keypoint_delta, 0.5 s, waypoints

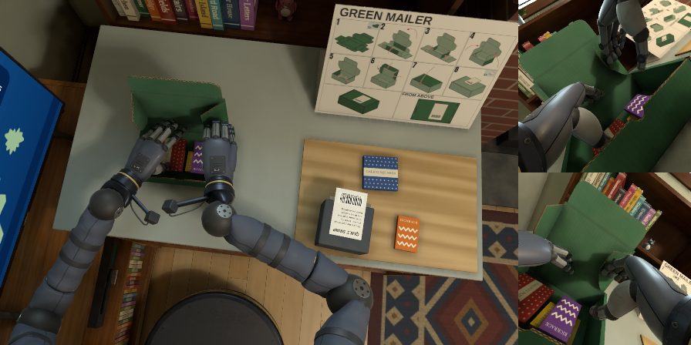R -113 931 298, -9 84 54, 1 -54 84, 67, tips 15 5 125, 22 87 126, 4 88 125, -13 89 121, -27 90 109. L -220 993 307, 32 80 50, -43 60 -68, 96, tips 16 5 124, 21 -106 124, 4 -106 125, -13 -107 122, -28 -103 103. Base. Camera 1214, 0 97 24, 100 0 0

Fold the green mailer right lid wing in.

R466511516529497522543476518t500500500i500505499m500501500r500501500l500500500 L500506500499503498503497504t500502500i500501500m500500500r500500500l500499499 B500500500
